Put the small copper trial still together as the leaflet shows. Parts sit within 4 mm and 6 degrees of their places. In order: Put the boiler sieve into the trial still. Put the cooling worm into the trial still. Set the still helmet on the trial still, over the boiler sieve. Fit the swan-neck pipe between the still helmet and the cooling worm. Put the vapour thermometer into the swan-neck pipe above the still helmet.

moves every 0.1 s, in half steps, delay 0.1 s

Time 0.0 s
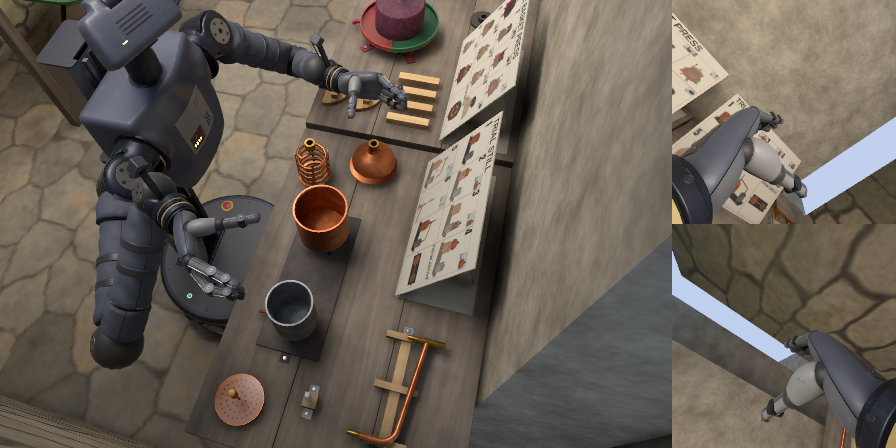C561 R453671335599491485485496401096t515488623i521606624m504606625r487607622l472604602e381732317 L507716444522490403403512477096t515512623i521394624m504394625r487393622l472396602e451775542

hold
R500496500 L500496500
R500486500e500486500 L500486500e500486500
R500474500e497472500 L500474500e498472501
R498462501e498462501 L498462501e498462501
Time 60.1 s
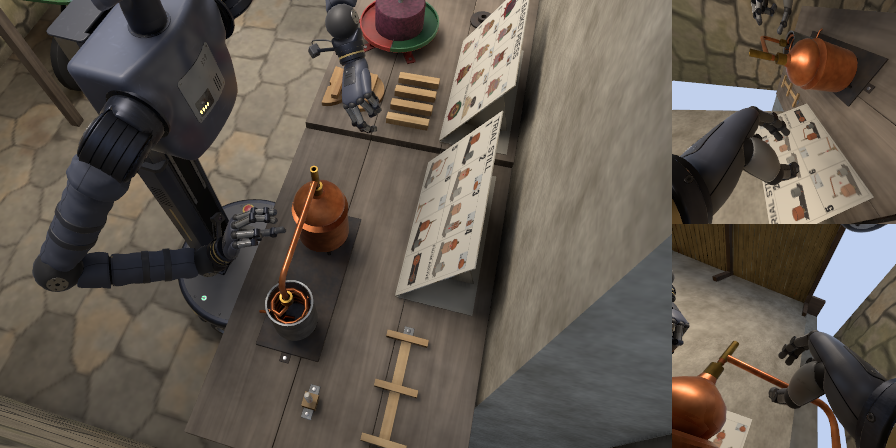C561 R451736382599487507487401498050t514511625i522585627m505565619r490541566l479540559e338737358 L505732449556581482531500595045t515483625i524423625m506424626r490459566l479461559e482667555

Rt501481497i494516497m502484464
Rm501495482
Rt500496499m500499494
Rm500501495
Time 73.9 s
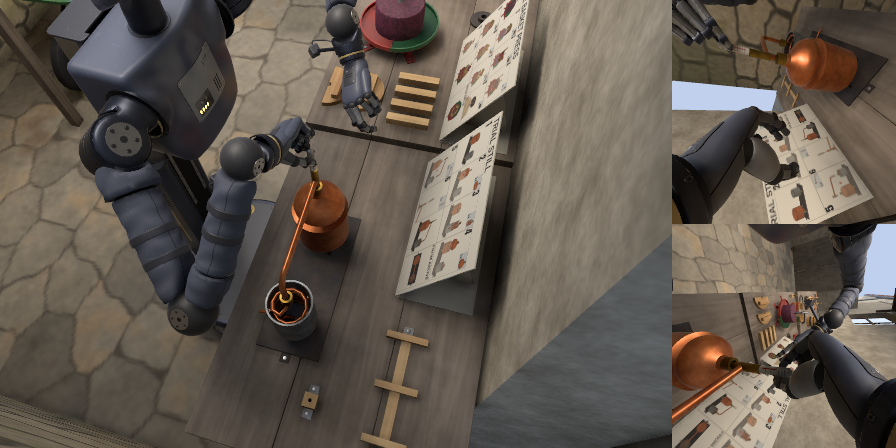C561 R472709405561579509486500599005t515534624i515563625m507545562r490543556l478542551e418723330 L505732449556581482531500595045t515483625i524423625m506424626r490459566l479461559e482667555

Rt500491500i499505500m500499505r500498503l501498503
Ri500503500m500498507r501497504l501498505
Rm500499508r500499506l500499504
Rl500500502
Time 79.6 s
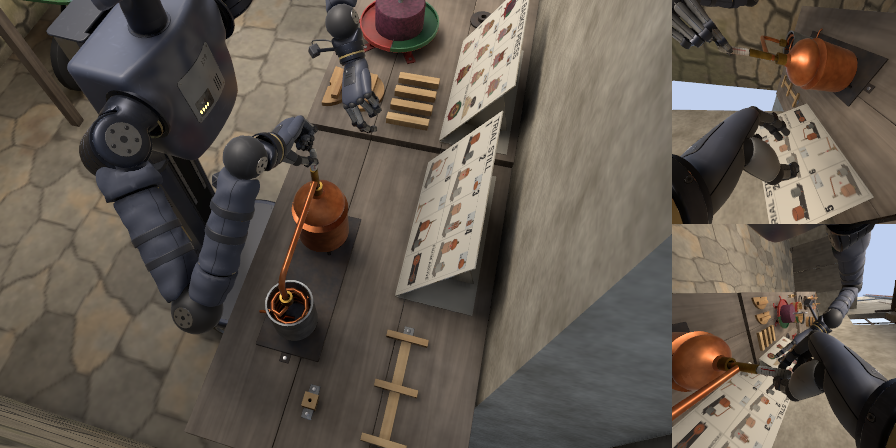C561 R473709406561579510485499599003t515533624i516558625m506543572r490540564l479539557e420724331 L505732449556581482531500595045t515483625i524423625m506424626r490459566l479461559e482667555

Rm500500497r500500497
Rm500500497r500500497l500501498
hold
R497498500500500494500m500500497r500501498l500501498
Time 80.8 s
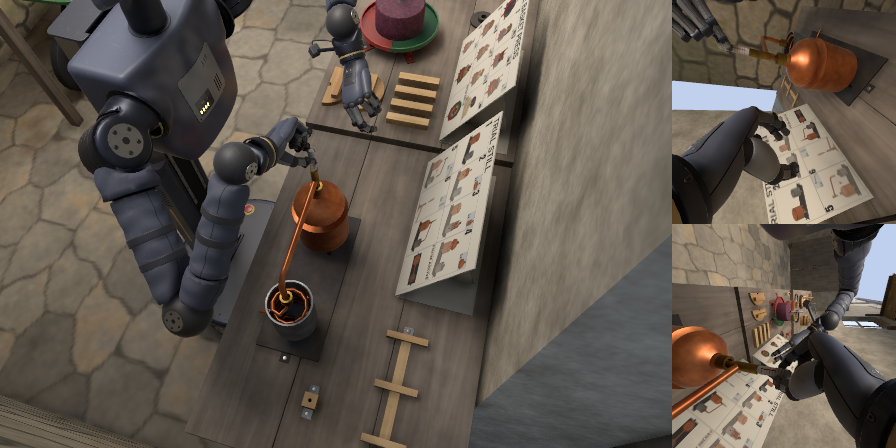C561 R472709406568572511485499599003t515534624i516558625m507545564r490541558l479541553e414726330 L505732449556581482531500595045t515483625i524423625m506424626r490459566l479461559e482667555

Rt501505499i501494499
R500502500t500502500i500498500
Rt500499500i500501500
Rt500498500i500502500
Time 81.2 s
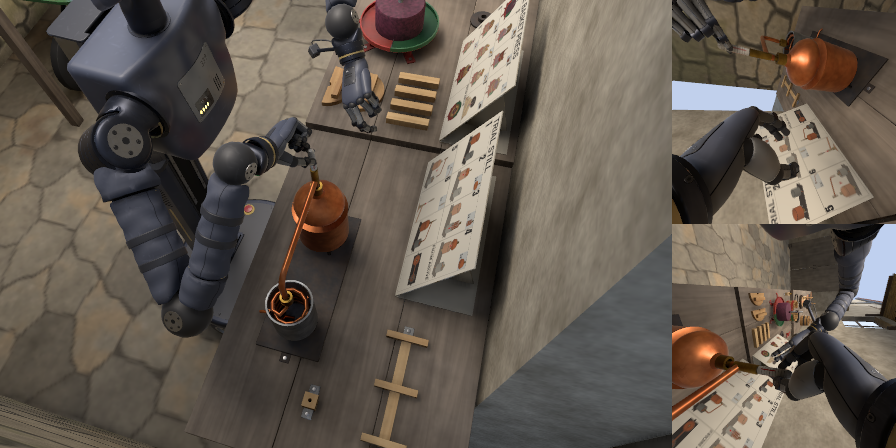C561 R472709406568572511485499599004t515533624i516559626m507545564r490541558l479541553e414726330 L505732449556581482531500595045t515483625i524423625m506424626r490459566l479461559e482667555

Rt501497499i500503499
Rt500496500i499504500
Rt500494500i499508500m500501503r500499503l500499502
Rm500500504r500498503l500500503
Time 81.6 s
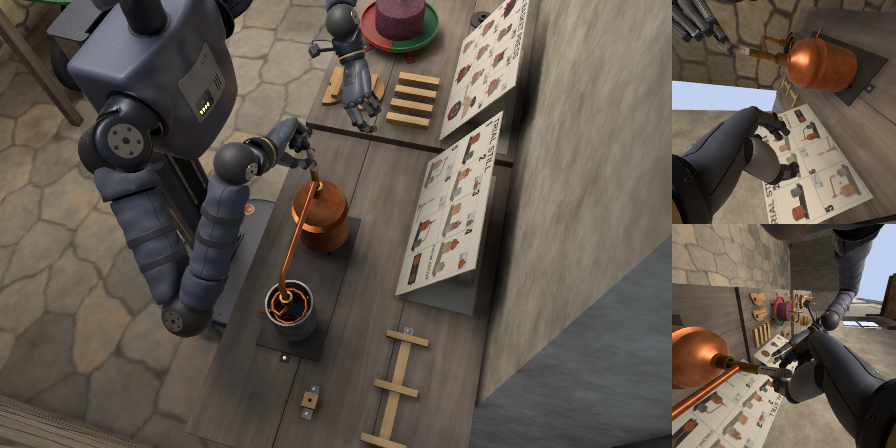C561 R472709406568573511485499599011t515528624i515564626m507545565r490541559l479541553e414726330 L505732449556581482531500595045t515483625i524423625m506424626r490459566l479461559e482667555

Rm500500505r500499506l500499503
Rt500498500m500497505l500500503
R499496501t500496500i500503500m499499505
R493482498t500491500i500508500m499499503r500500502l500500502
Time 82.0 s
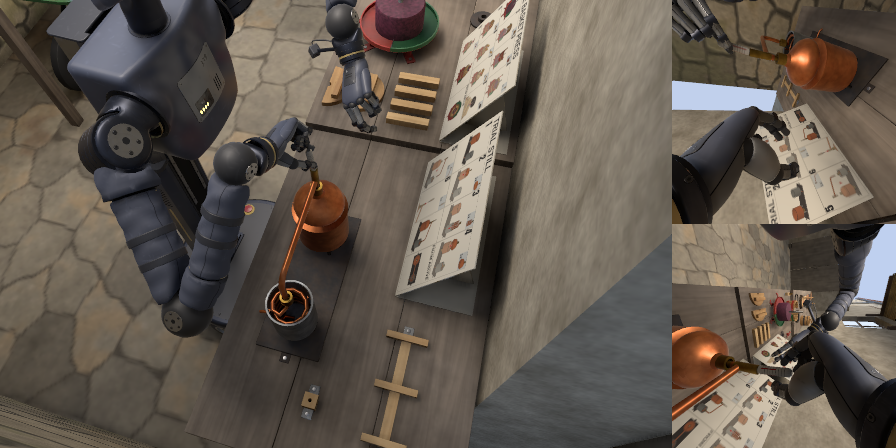C561 R472709406568573511485499599017t515524624i515569626m507543572r490540564l478540557e415726330 L505732449556581482531500595045t515483625i524423625m506424626r490459566l479461559e482667555

R487468498m500500502
R485460498m500500502
R483460496m500501501
R481466485501500501500l501499501
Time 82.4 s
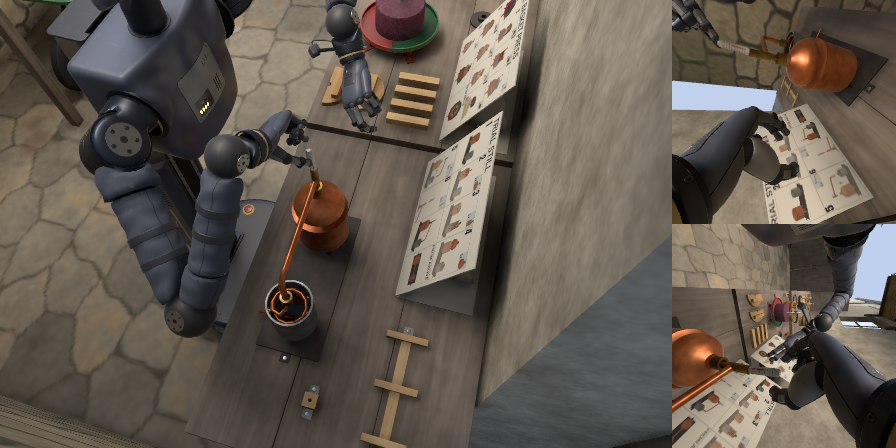C561 R469702406568572511485499599028t515517624i515576626m506543574r490540566l478540558e417722329 L505732449556581482531500595045t515483625i524423625m506424626r490459566l479461559e482667555

R481474469
R478480450500504503500
R473488436500506503500e439494474
R472498432500508500500e422504478
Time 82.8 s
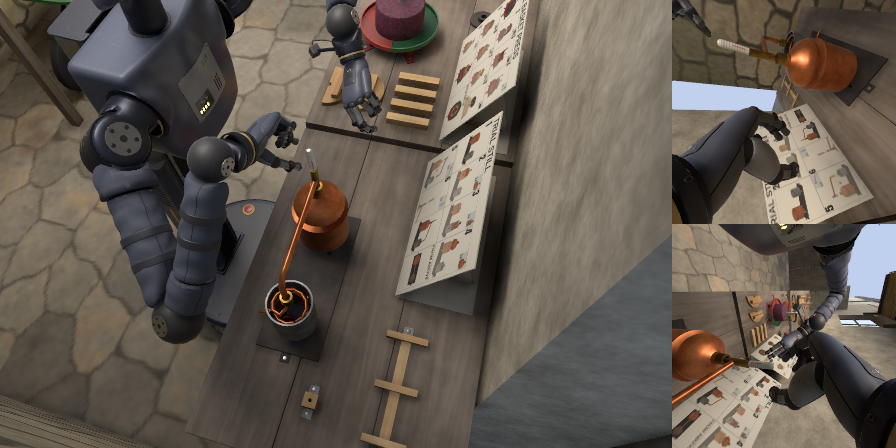C561 R464697396567573510488498599029t515517624i515577626m506544574r490540566l479539559e410718323 L505732449556581482531500595045t515483625i524423625m506424626r490459566l479461559e482667555

R477506438499510499500e420510482
R483508451499508499500
R489508467
R494506484
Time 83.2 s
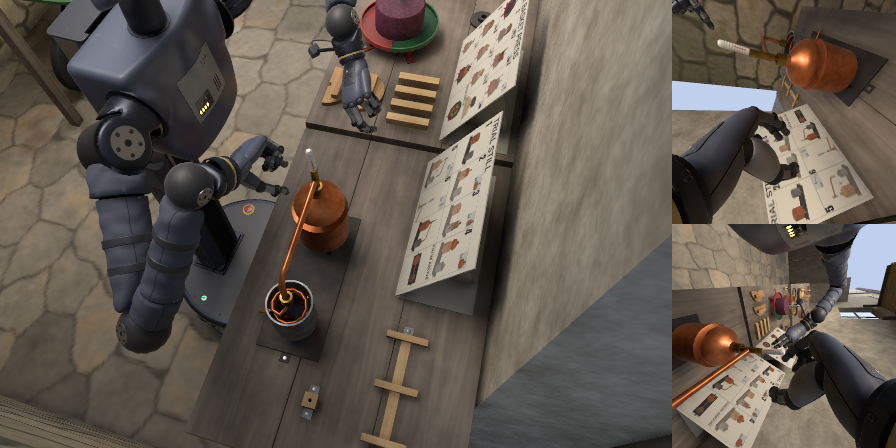C561 R460698386568573506492498600029t515517624i515577626m506544574r490540566l479539559e398720321 L505732449556581482531500595045t515483625i524423625m506424626r490459566l479461559e482667555

R499502496
hold
hold
hold
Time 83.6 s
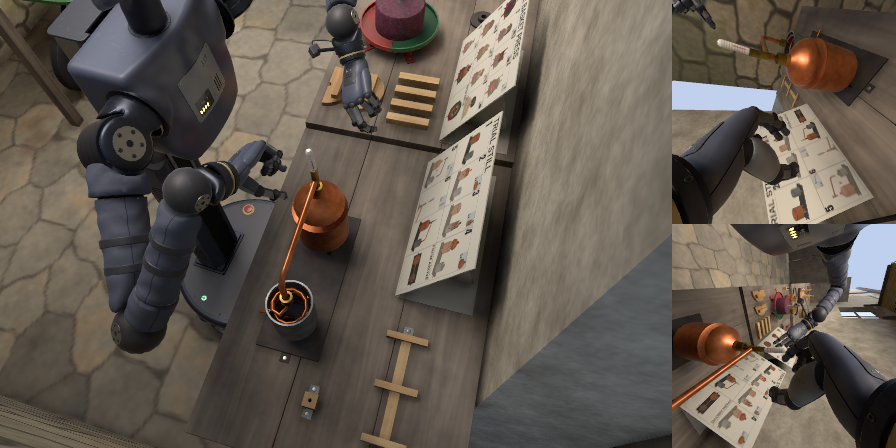C561 R460698385568573506493498600029t515517624i515577626m506544574r490540566l479539559e395720321 L505732449556581482531500595045t515483625i524423625m506424626r490459566l479461559e482667555

hold
hold
hold
hold
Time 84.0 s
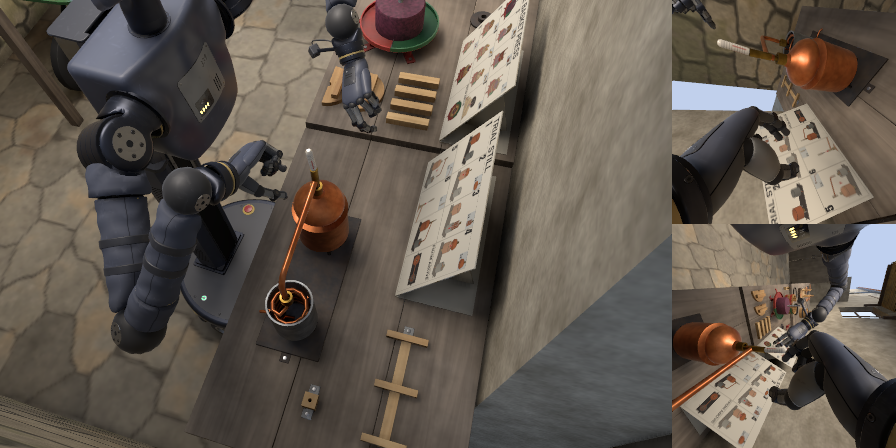C561 R460698385568573506493498600029t515517624i515577626m506544574r490540566l479539559e395720321 L505732449556581482531500595045t515483625i524423625m506424626r490459566l479461559e482667555

hold
hold
hold
hold
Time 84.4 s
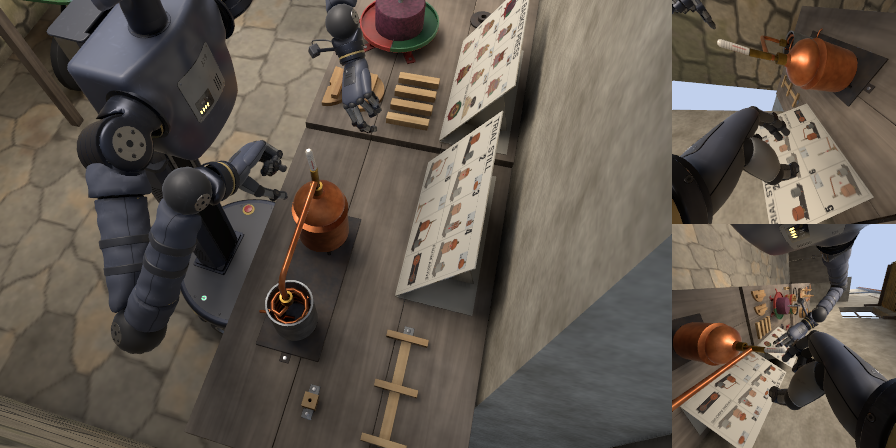C561 R460698385568573506493498600029t515517624i515577626m506544574r490540566l479539559e395720321 L505732449556581482531500595045t515483625i524423625m506424626r490459566l479461559e482667555

done
